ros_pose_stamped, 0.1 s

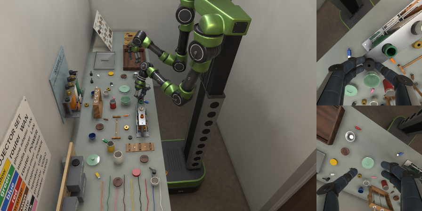R 404 -375 276, 1 0 -100, -58 82 0, 53, tips 0 -36 145, 12 35 147, -12 35 146. L 369 -84 151, -3 -3 -100, 70 71 -4, 22, tips 0 21 146, 12 -18 147, -12 -18 147. Base. Camera 466 1187 1288, -13 -71 -69, -99 12 7
right_pose: {position: {x: 0.4042, y: -0.3752, z: 0.2756}, orientation: {x: -0.302, y: 0.953, z: -0.001, w: 0.003}}
right_gripper: {position: 0.0532}
right_thumb: {thumb_x: 0.0000, thumb_y: -0.0356, thumb_z: 0.1452}
right_index: {index_x: 0.0115, index_y: 0.0347, index_z: 0.1470}
right_middle: {middle_x: -0.0115, middle_y: 0.0348, middle_z: 0.1462}
left_pose: {position: {x: 0.3690, y: -0.0839, z: 0.1514}, orientation: {x: -0.380, y: -0.925, z: 0.018, w: 0.010}}
left_gripper: {position: 0.0218}
left_thumb: {thumb_x: 0.0000, thumb_y: 0.0209, thumb_z: 0.1456}
left_index: {index_x: 0.0115, index_y: -0.0180, index_z: 0.1469}
left_middle: {middle_x: -0.0115, middle_y: -0.0181, middle_z: 0.1470}
base: {forward: 0.0000, left: 0.0000, turn_left: 0.000}

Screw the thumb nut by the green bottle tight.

right_pose: {position: {x: 0.4039, y: -0.3750, z: 0.2758}, orientation: {x: -0.302, y: 0.953, z: -0.001, w: 0.004}}
right_thumb: {thumb_x: 0.0000, thumb_y: -0.0353, thumb_z: 0.1453}
right_index: {index_x: 0.0115, index_y: 0.0346, index_z: 0.1470}
right_middle: {middle_x: -0.0115, middle_y: 0.0355, middle_z: 0.1462}
left_pose: {position: {x: 0.3689, y: -0.0839, z: 0.1510}, orientation: {x: -0.599, y: -0.800, z: 0.015, w: 0.015}}
left_gripper: {position: 0.0031}
left_thumb: {thumb_x: 0.0000, thumb_y: 0.0021, thumb_z: 0.1374}
left_index: {index_x: 0.0115, index_y: -0.0032, index_z: 0.1413}
left_middle: {middle_x: -0.0115, middle_y: -0.0039, middle_z: 0.1414}
